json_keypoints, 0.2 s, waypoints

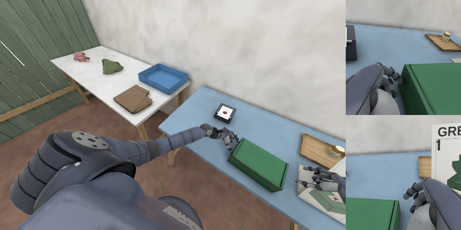R 544 -332 141, 20 61 -77, 95 -32 0, 47, tips 15 4 124, 15 89 125, 6 43 75, -10 40 66, -21 39 60. L 585 -69 48, -11 -76 -64, -99 14 0, 49, tips 14 -3 124, 15 -91 125, 6 -44 74, -10 -40 66, -22 -39 59. Base. Head 35 48. Camera 115 45 675, 55 38 -74, 57 -82 0
{"right": {"points": [519.5, -404.9, 233.3, 512.4, -321.1, 141.4, 575.6, -342.2, 141.5], "thumb": [15.4, 4.3, 124.4], "index": [14.6, 88.7, 125.3], "middle": [6.4, 43.2, 74.6], "ring": [-9.8, 40.4, 66.2], "little": [-21.0, 38.7, 59.8]}, "left": {"points": [597.9, 22.6, 124.6, 551.1, -64.0, 47.8, 619.4, -73.5, 47.9], "thumb": [14.3, -3.2, 124.2], "index": [14.7, -90.7, 124.7], "middle": [6.4, -43.6, 74.0], "ring": [-9.8, -40.1, 66.0], "little": [-21.5, -39.3, 59.3]}, "base": [0.0, 0.0, 0.000], "head": [0.610, 0.839]}

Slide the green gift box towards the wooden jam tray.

{"right": {"points": [519.4, -405.0, 232.9, 512.2, -321.1, 141.2, 575.5, -342.3, 141.2], "thumb": [15.3, 4.2, 124.4], "index": [14.6, 88.9, 125.3], "middle": [6.4, 43.2, 74.7], "ring": [-9.8, 40.5, 66.4], "little": [-20.6, 38.6, 59.7]}, "left": {"points": [597.6, 6.9, 125.1, 552.4, -79.6, 48.0, 617.2, -88.8, 48.2], "thumb": [15.7, -4.8, 124.2], "index": [15.2, -87.6, 125.7], "middle": [6.4, -43.6, 74.1], "ring": [-9.9, -40.1, 66.1], "little": [-21.4, -39.3, 59.5]}, "base": [0.1, 0.0, 0.000]}
